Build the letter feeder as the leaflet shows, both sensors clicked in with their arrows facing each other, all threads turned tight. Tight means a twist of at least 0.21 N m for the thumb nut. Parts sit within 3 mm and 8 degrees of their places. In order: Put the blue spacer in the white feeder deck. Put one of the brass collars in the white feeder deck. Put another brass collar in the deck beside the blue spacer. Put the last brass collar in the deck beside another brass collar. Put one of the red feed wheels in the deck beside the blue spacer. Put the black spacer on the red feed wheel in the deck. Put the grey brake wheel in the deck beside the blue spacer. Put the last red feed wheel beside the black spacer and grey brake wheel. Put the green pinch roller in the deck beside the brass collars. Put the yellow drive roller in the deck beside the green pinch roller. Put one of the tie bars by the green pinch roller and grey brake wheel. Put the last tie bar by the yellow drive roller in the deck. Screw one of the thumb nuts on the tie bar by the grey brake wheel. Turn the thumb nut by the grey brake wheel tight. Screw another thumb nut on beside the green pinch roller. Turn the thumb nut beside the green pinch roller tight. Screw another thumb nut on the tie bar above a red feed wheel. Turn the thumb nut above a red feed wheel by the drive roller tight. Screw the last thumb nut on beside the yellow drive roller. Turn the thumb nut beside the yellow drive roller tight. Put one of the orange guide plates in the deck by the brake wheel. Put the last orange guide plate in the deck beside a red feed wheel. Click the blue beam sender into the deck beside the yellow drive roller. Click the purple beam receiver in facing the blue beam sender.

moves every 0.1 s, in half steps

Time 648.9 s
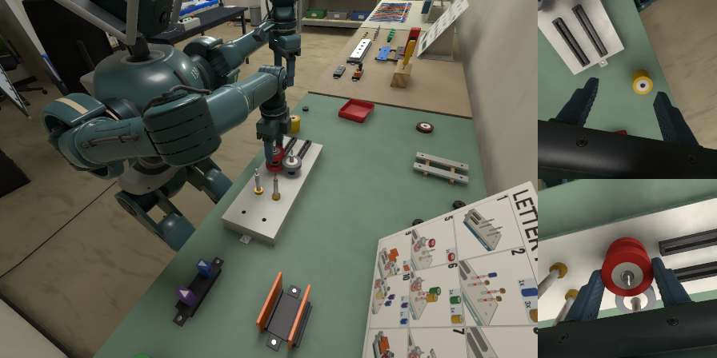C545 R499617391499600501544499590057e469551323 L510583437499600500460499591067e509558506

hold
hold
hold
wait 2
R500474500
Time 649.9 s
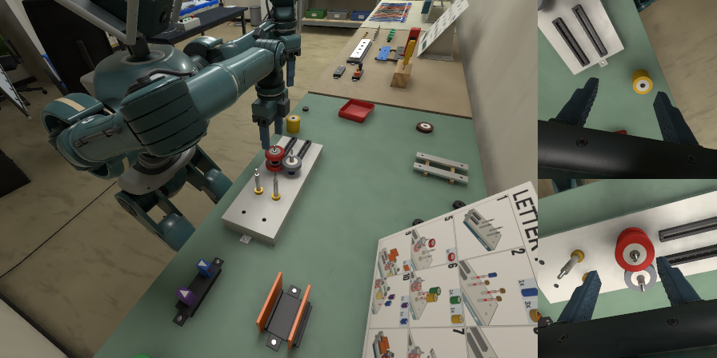C545 R498601387499600500547500588067e466544321 L510583437499600500460499591067e509558506

R462476418500514500500e445484425
R455498401500516500500e434494413
R452506399499518502500e430504413
R453512400499518502500e426514418
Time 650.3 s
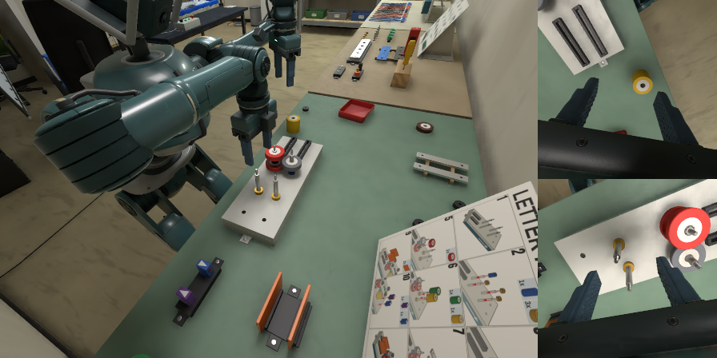C545 R488601367499600501557500582067e453543304 L510583437499600500460499591067e509558506

R453516400499518502500e421518423
R453516400499518502500e417522428
R453514402500518500500e408524433
R453516402500518500500e405528443
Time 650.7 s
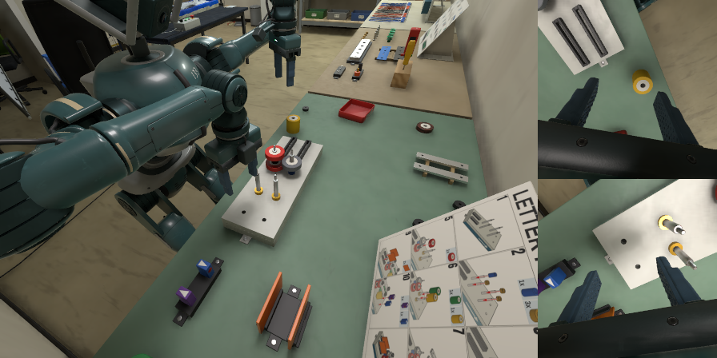C545 R478604346500600501567499574067e435548288 L510583437499600500460499591067e509558506

R453516400497518501500
R453516400497516501500
R453516402499516502500
R453516402499518502500
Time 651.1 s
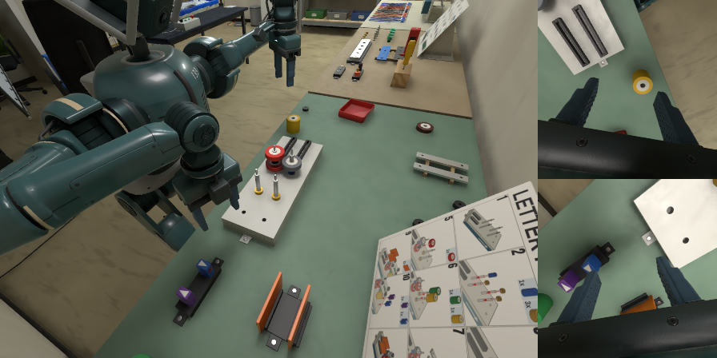C545 R469607325499600501576500565067e413556279 L510583437499600500460499591067e509558506

R455516401499518502500
R455516402497518501500
R453514400497518501500
R453514400498516499500
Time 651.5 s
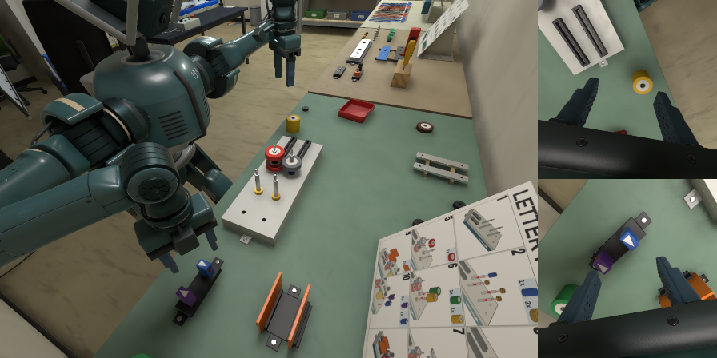C545 R459611304499600501584500554067e393565276 L510583437499600500460499591067e509558506

R453516400500516500500
R453516402499518502500
R453514402497518501500
R453514400497518501500
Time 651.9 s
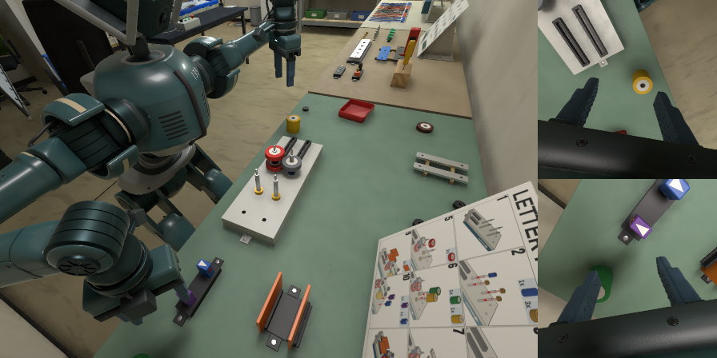C545 R449614284499600501590500543067e378572279 L510583437499600500460499591067e509558506

R455516402497516501500
R462514418497514501500
R470510433500512500500
R478506452500508500500
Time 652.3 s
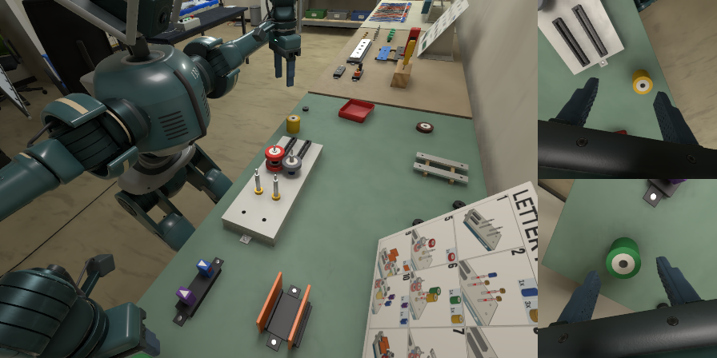C545 R442617267499600501594500534067e371575282 L510583437499600500460499591067e509558506

R485504470498506499500
R494500485
R499500496
hold
hold
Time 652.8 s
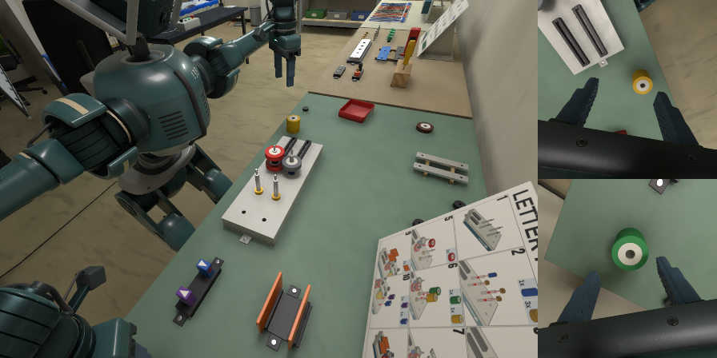C545 R440617265499600500595500533067e369576282 L510583437499600500460499591067e509558506

hold
hold
R502500501
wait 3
R503522505
R503546509502502501500
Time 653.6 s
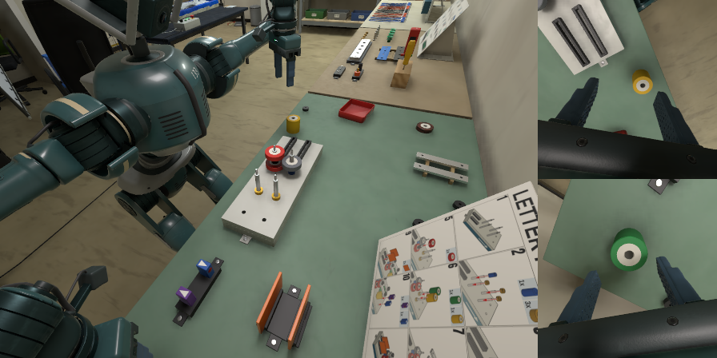C545 R441618265499600500594501533067e370576282 L510583437499600500460499591067e509558506

R502558507
R501558503500500500500
R500550500
R500538500
